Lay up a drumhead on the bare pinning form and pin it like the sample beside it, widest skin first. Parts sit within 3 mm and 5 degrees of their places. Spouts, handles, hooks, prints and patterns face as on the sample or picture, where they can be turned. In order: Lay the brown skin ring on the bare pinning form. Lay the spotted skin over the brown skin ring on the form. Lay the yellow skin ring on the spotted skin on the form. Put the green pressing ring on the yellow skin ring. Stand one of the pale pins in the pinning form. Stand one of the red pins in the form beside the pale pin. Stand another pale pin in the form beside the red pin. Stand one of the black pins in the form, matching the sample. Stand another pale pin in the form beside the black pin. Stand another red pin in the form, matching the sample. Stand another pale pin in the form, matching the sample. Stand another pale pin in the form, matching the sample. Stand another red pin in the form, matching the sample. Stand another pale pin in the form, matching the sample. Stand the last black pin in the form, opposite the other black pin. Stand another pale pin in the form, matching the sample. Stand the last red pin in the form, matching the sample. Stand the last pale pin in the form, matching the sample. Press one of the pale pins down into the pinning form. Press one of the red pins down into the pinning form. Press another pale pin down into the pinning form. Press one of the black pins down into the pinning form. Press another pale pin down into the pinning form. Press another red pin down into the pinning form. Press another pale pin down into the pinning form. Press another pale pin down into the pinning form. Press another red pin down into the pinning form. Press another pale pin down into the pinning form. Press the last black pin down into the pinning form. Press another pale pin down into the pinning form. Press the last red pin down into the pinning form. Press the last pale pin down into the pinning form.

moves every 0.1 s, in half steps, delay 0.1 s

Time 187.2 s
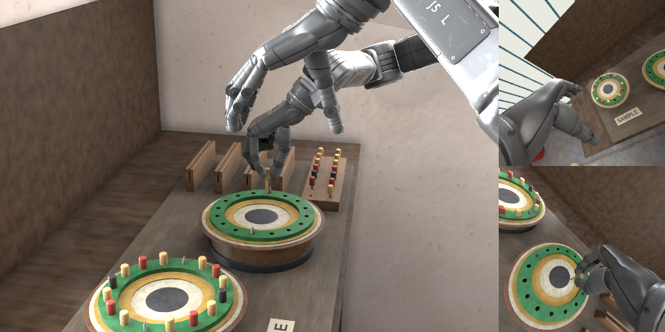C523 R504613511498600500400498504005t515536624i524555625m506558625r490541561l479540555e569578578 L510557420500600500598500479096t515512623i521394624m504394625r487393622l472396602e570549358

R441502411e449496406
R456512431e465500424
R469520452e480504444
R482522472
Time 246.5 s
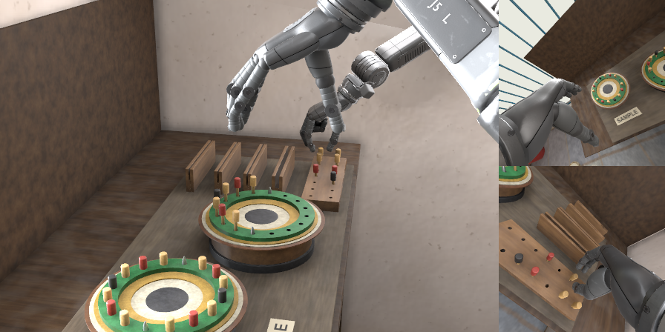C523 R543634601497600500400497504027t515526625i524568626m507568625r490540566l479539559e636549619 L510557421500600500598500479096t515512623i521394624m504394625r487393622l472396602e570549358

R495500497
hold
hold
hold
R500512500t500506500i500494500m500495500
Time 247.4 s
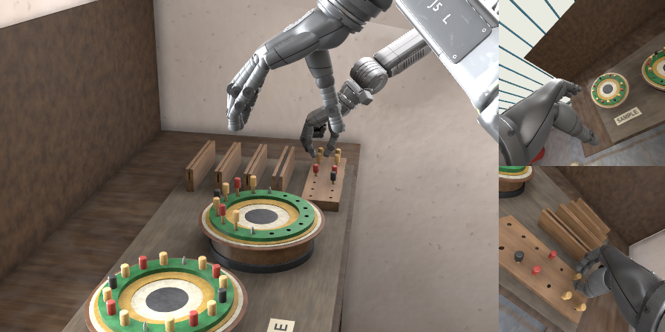C523 R543638601497600500400497504015t515531625i524562626m507563625r490540566l479539559e634552619 L510557421500600500598500479096t515512623i521394624m504394625r487393622l472396602e570549358

Rt500506500i500493500m500494500
Rt500506500i500493500m500494500
Rt500502499i499496499m500499499
Rt501506497m499498498r500500499l500500499
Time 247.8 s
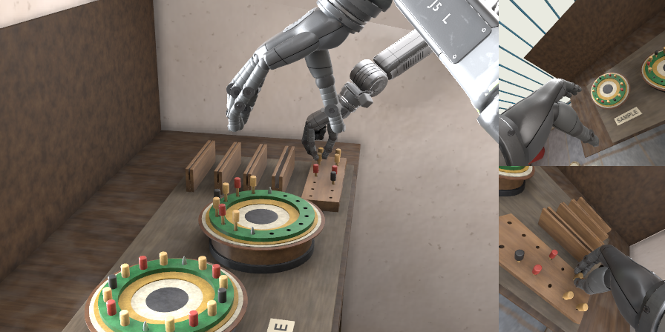C523 R543639601497600500400497504005t515535626i525555627m507557626r490540566l479539559e634552619 L510557421500600500598500479096t515512623i521394624m504394625r487393622l472396602e570549358

Ri499499498r500500497l500500497
hold
Rt501505499r500500497
R500488498r500501498l501501498
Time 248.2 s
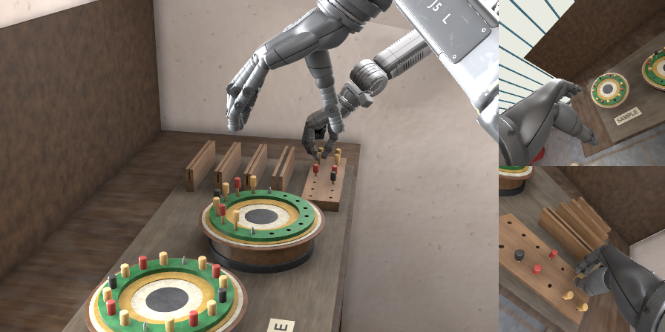C523 R543639601497600500400497504005t515537624i524556625m506558625r490540563l478539557e634552619 L510557421500600500598500479096t515512623i521394624m504394625r487393622l472396602e570549358

R500474498
R500452500
R497438494
R491432475
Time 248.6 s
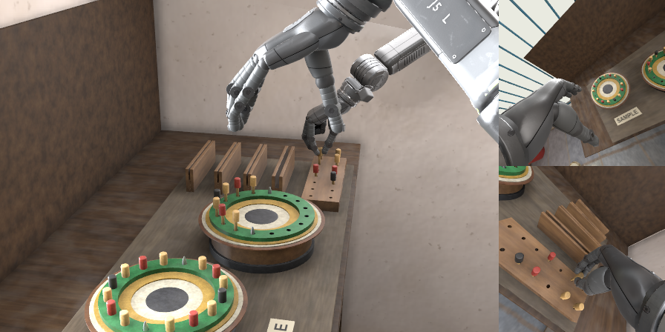C523 R543632601497600500400497504005t515537624i524556625m506558625r490541561l479540555e636548619 L510557421500600500598500479096t515512623i521394624m504394625r487393622l472396602e570549358

R485438450
R475442421
R468448399
R464456388
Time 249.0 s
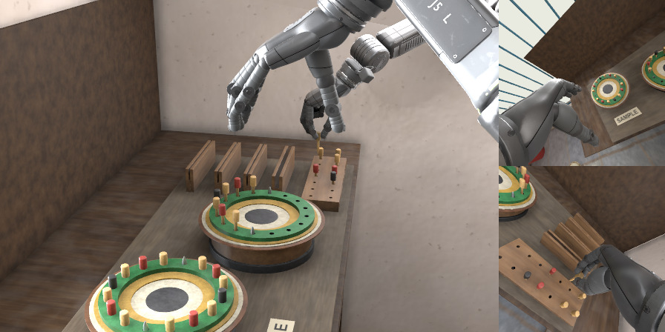C523 R539620589497600500400497504005t515537624i524556625m506558625r490541561l479540555e632551619 L511557421500600500598500479096t515512623i521394624m504394625r487393622l472396602e570549358

R462464384t499504499r500500499
R462478382e406558481
R461490380e395558470
R463496380
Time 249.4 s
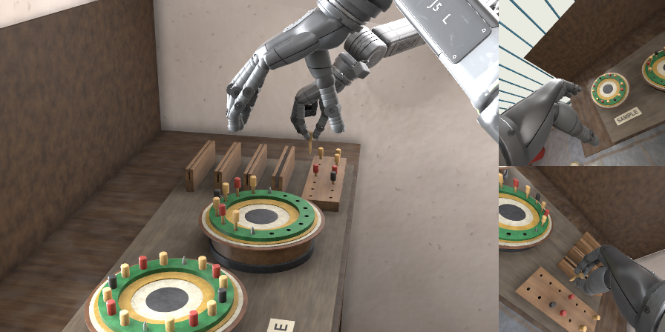C523 R532614564497600500400497504005t514536624i524555625m506558625r490541561l479540555e614562615 L510557421500600500598500479096t515512623i521394624m504394625r487393622l472396602e570549358

R463498378
R463498378
R463498380
R463498380e395536415
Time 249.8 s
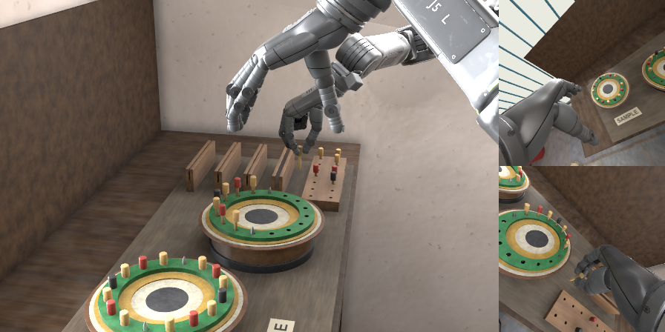C523 R524613539497600501400497504005t514536624i524555625m506558625r490541561l479540555e591575602 L510557421500600500598500479096t515512623i521394624m504394625r487393622l472396602e570549358

R463496378e401526409
R463496378e410522401
R463498380e419518396
R466500386e431512396
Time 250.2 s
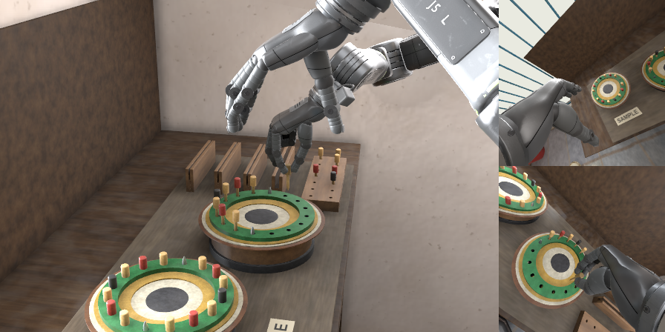C523 R516613513497600501400497504005t514536624i524555625m506558625r490541561l479540555e572579581 L510557420500600500598500479096t515512623i521394624m504394625r487393622l472396602e570549358

R469504395e446508402
R476510416e465508422
R484520440e480510442
R491522465
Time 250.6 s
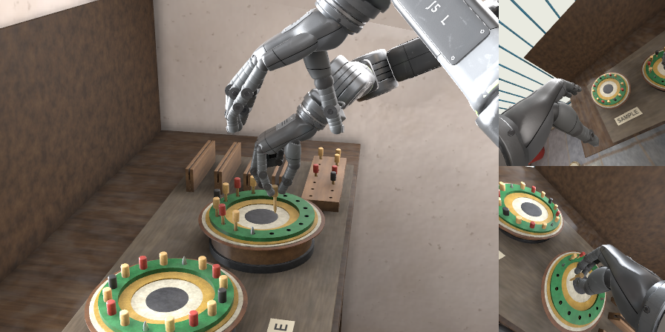C523 R510615493497600501400497504005t514536624i524555625m506558625r490541561l479540555e564581564 L510557420500600500598500479096t515512623i521394624m504394625r487393622l472396602e570549358

R496514482
R499506494
hold
hold
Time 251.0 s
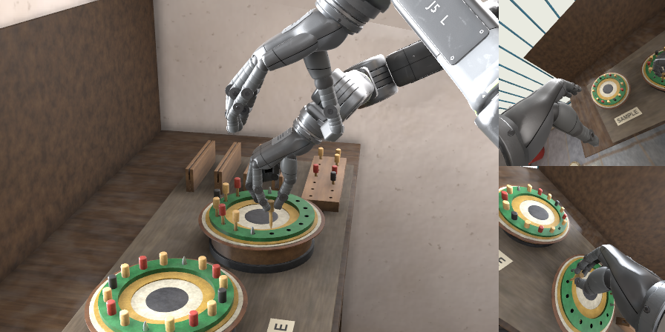C523 R508618489497600501400497504005t514536624i524555625m506558625r490541561l479540555e563582562 L510557420500600500598500479096t515512623i521394624m504394625r487393622l472396602e570549358

hold
R502498502
hold
R505498503
hold
R505498503
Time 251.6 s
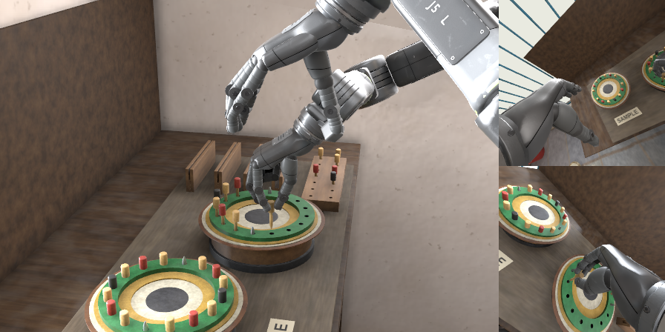C523 R509618489497600501400497504005t514536624i524555625m506558625r490541561l479540555e563582562 L510557420500600500598500479096t515512623i521394624m504394625r487393622l472396602e570549358

hold
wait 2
R502500502
R502504502
R500510502
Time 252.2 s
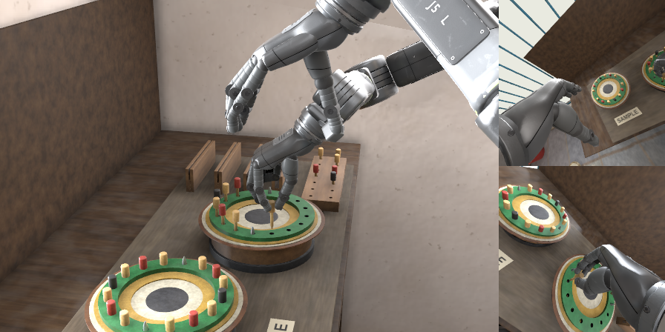C523 R509618489497600501400497504005t514536624i524555625m506558625r490541561l479540555e564583562 L510557420500600500598500479096t515512623i521394624m504394625r487393622l472396602e570549358

R500512500
R502516500
R502518502
R502518502
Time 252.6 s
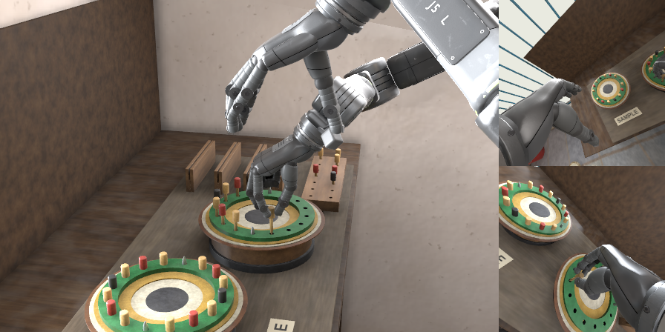C523 R509622489497600501400497503005t514536624i524555625m506558625r490541561l479540555e565584562 L510557420500600500598500479096t515512623i521394624m504394625r487393622l472396602e570549358

R502514502
R502508502
R502502502
hold
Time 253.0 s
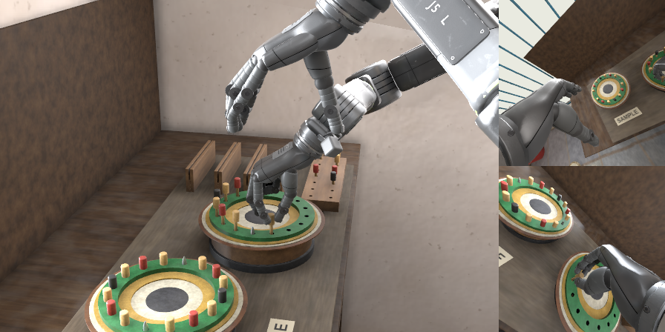C523 R509624489497600501400497504005t514536624i524555625m506558625r490541561l479540555e565585562 L510557420500600500598500479096t515512623i521394624m504394625r487393622l472396602e570549358

hold
R502504502t500502500i499499500m500499500
R502510502t500499500i500500501m500499500
R502504502i500501500m500501500
R502490502t500498500i500502500m500502500
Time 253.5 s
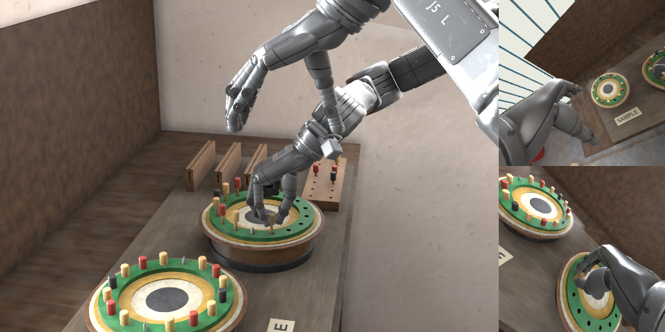C523 R509626489497600501400497504007t514535625i524556626m506558625r490541561l479540555e566586562 L510557420500600500598500479096t515512623i521394624m504394625r487393622l472396602e570549358

R500472502t500498500i500503499m500503500
R503458506t500497500i500503500m500503500
R509456523t500492500i500510500m500508500r500500502l500500502e495478521
R517464548t501492500r500499503l500499502e506480546
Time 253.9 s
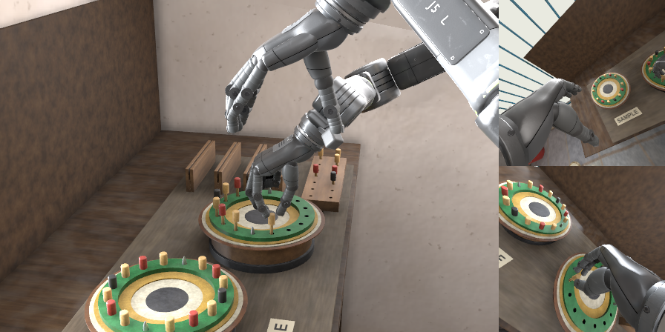C523 R509619491497600501400497504015t514532625i524560626m506562625r490541561l479540555e565583564 L510557420500600500598500479096t515512623i521394624m504394625r487393622l472396602e570549358

R527480581l500499503e528488573
R537494606i500503500r500499503e549496594
R543506623l500500502e569494608
R544514629e584490610
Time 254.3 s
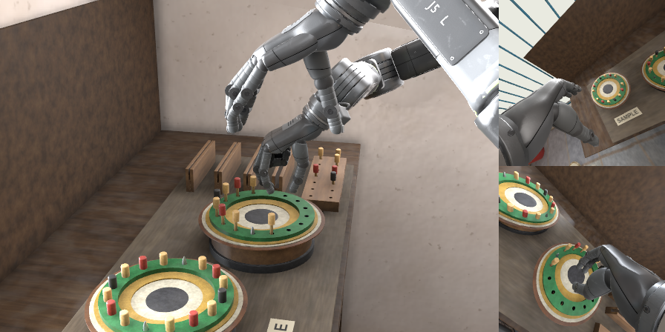C523 R516617511497600500400497504027t515526625i524567626m506568625r491540565l479539558e574581582 L510557421500600500598500479096t515512623i521394624m504394625r487393622l472396602e570549358

R544516631r500500501l500500501e596480608
R547518633e605470601
R546518631e610462592
R545518633e614452581
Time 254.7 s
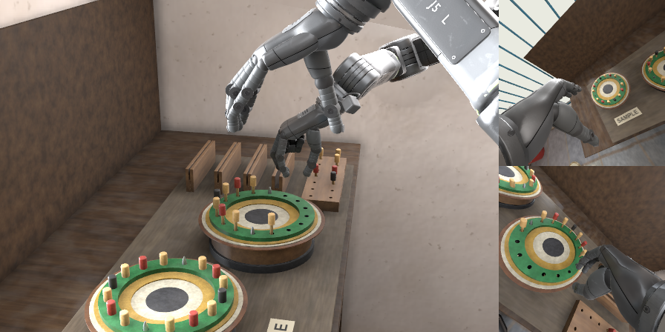C523 R525621538497600501400497504027t515525625i524568626m506568625r491540566l479539559e595575604 L510557420500600500598500479096t515512623i521394624m504394625r487393622l472396602e570549358

R544518631e615444569
R544518631e613438555
R544520627e605436542
R539522620e587438528
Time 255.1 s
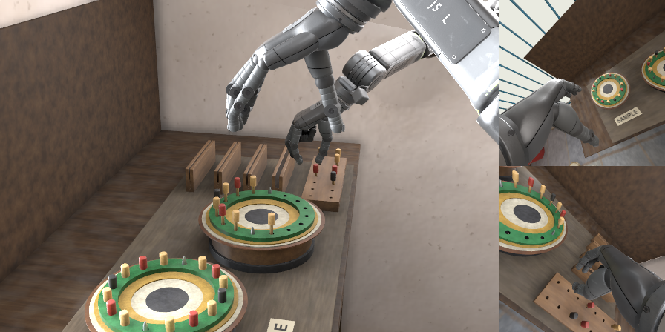C523 R534625565497600500400497503027t515525625i524568626m506568625r491540566l479539559e618563616 L510557421500600500598500479096t515512623i521394624m504394625r487393622l472396602e570549358

R531530597
R523536567
R514532542
R508524525
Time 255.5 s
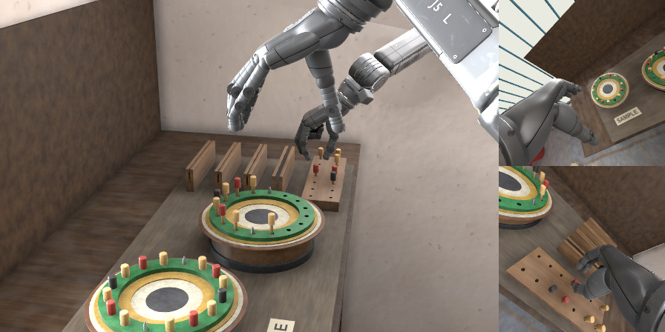C523 R539632581497600500400497504027t515525625i524568626m506568625r491540566l479539559e628556619 L511557421500600500598500479096t515512623i521394624m504394625r487393622l472396602e570549358

R502512512
R501504504
hold
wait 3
R497500496
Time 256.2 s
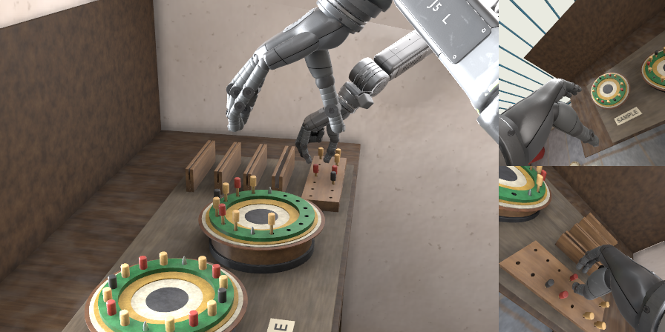C523 R539634583497600500400497504027t515525625i524568626m506568625r491540566l479539559e629556619 L510557421500600500598500479096t515512623i521394624m504394625r487393622l472396602e570549358

hold
hold
R500498500
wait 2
R500512500t500506500i500494500m500495500
R500526500
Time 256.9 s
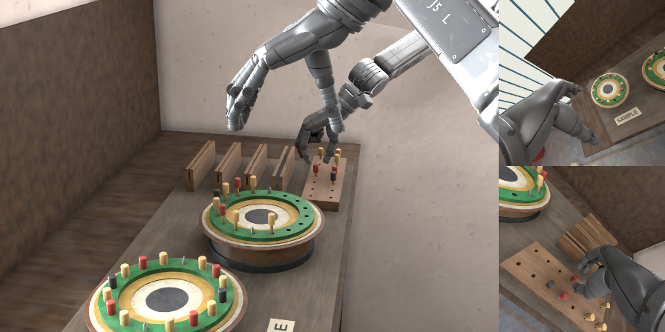C523 R539634582497600500400497504027t515525625i524568626m506568625r491540566l479539559e628557618 L510557421500600500598500479096t515512623i521394624m504394625r487393622l472396602e570549358

R500526500t500506500i500494500m500495500
R500516500t500506500i500494500m500495500
Rt500505500i500494500m500495500
Rt500505500i500494500m500495500
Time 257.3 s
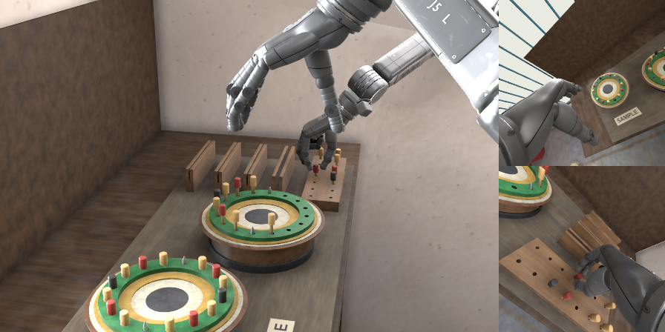C523 R539639582497600500400497504012t515533625i524560626m506561625r491540566l479539559e627559618 L510557421500600500598500479096t515512623i521394624m504394625r487393622l472396602e570549358

Rt500506500i500493500m500495500
R500500500t500504500i500493500m500495500
Rt500504499i499498499m500499499
Rt500506497i499499498m500498498r500501498l500500498
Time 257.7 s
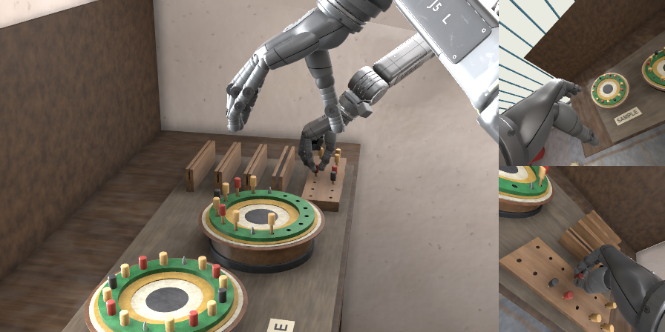C523 R539639582497600500400497504004t515536626i525553627m506557626r491540566l479539559e627559618 L510557421500600500598500479096t515512623i521394624m504394625r487393622l472396602e570549358

Rr500500497
R500496500t501505498l501500497
R500486500i499498499r499500497
R500472500
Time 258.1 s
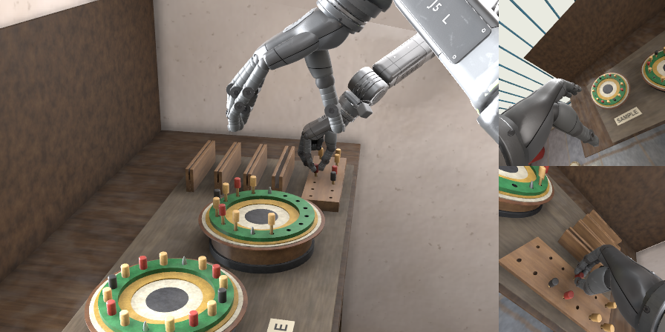C523 R539638582497600500400497504004t515537624i524555625m506558625r491540563l479539557e627559618 L510557421500600500598500479096t515512623i521394624m504394625r487393622l472396602e570549358

R500452498t500504499l500501499
R499438494
R492432473
R487436447
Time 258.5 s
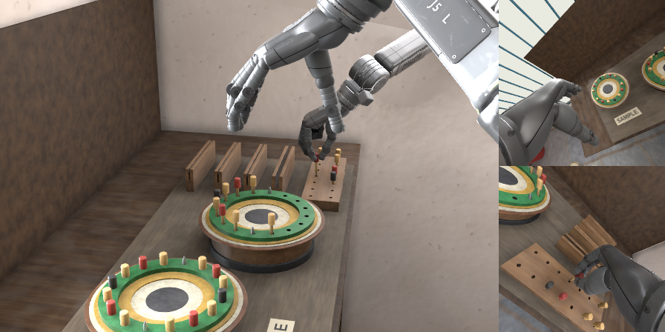C523 R539628582497600501400497504005t515537624i524555625m506558625r490540561l479540556e629555619 L510557421500600500598500479096t515512623i521394624m504394625r487393622l472396602e570549358

R478444416498500498500
R471450395
R469456381e406548475
R469464379e392550462
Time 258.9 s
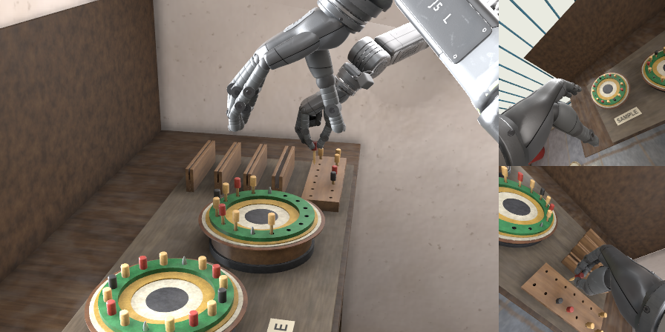C523 R534617563497600500400497504005t515537624i524555625m506558625r490540561l479540556e615562616 L510557421500600500598500479096t515512623i521394624m504394625r487393622l472396602e570549358

R469478377e386554449
R469490375e384558433
R469496375e386552421
R469498375e391544410
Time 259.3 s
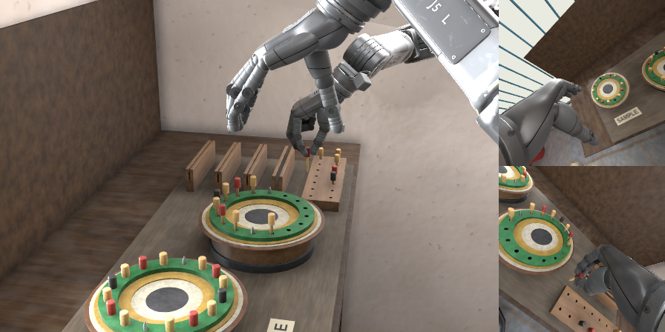C523 R528613538497600500400497504005t515537624i524555625m506558625r490540561l479540556e592574603 L510557420500600500598500479096t515512623i521394624m504394625r487393622l472396602e570549358

R469498375e398536401
R469498375e407528396
R471498379e419522394
R475502388500500502500e433516398
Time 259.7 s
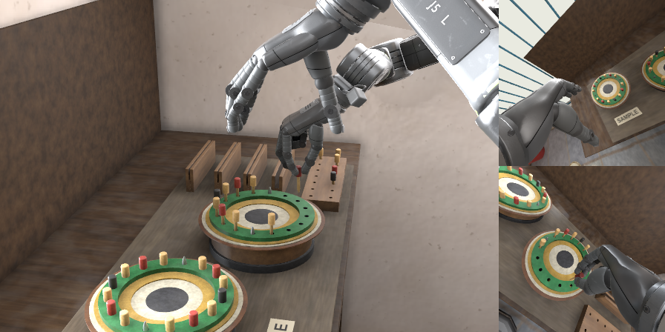C523 R521613511498600500400498504005t515537624i524555625m506558625r490540561l479540556e572580582 L510557420500600500598500479096t515512623i521394624m504394625r487393622l472396602e570549358

R480512412e456514417
R485520437e475512439
R493520463
R497516480
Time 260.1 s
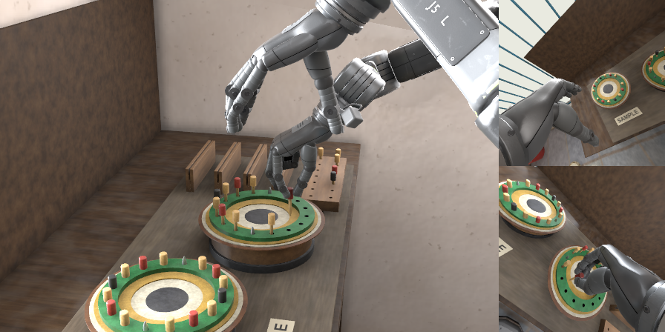C523 R517616494497600500400497504005t515537624i524555625m506558625r490540561l479540556e566582568 L510557420500600500598500479096t515512623i521394624m504394625r487393622l472396602e570549358

R499508494
hold
hold
hold
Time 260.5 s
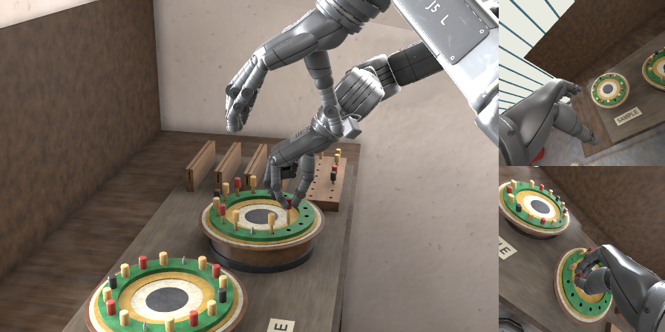C523 R517618492497600500400497504005t515537624i524555625m506558625r490540561l479540556e566583567 L510557420500600500598500479096t515512623i521394624m504394625r487393622l472396602e570549358

hold
hold
R505496503
hold
R503498504
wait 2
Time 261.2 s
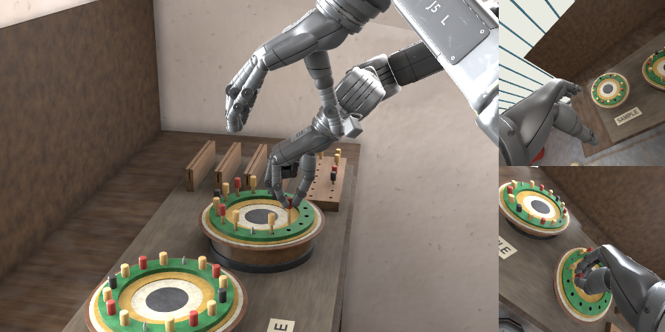C523 R517618493497600500400497504005t515537624i524555625m506558625r490540561l479540556e566583567 L510557420500600500598500479096t515512623i521394624m504394625r487393622l472396602e570549358

R502498502
R502500502
R501502504
R501506504
R501510504
R502514502
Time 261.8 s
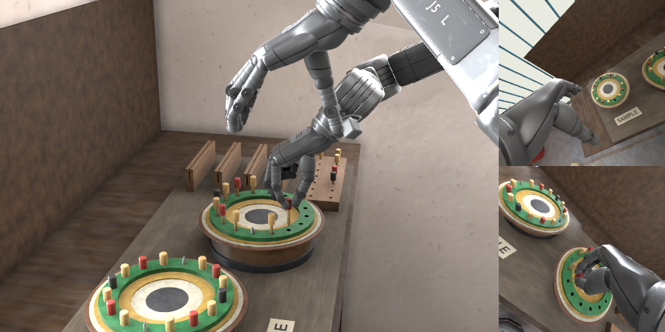C523 R517619493497600500400497504005t515537624i524555625m506558625r490540561l479540556e566584568 L510557420500600500598500479096t515512623i521394624m504394625r487393622l472396602e570549358

R502516502
R502518502
R502518502
R502512502
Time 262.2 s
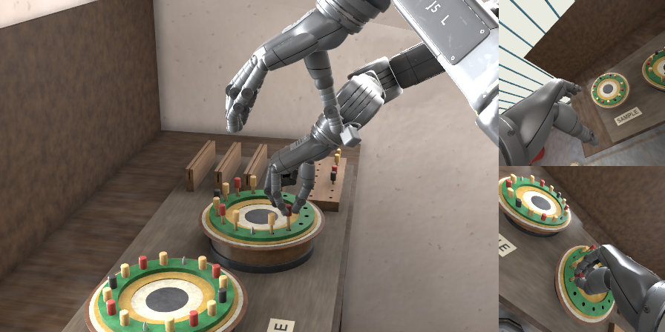C523 R517623493497600500400497504005t515537624i524555625m506558625r490540561l479540556e568585567 L510557420500600500598500479096t515512623i521394624m504394625r487393622l472396602e570549358

R500504502
R500500502
Rt499504499i500499500m500496498r500501499l500500499
R502498502
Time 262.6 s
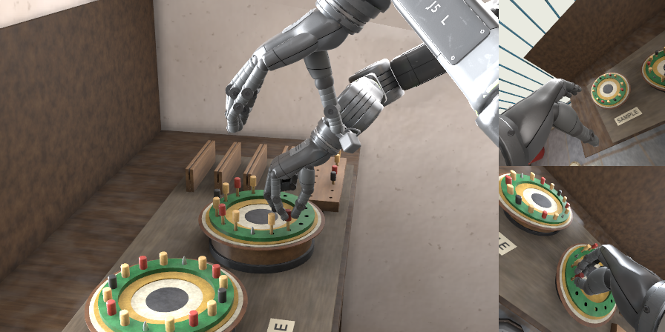C523 R517624493497600500400497504005t515537624i524555625m506558625r490540561l479540555e568586567 L510557420500600500598500479096t515512623i521394624m504394625r487393622l472396602e570549358

Rt499503499m500498499
R502504502t500501500i500499500m500499500r500500501l500500501
R502508502t500499500i500501500m500501500r500499501
R502504502i500502500m500502500
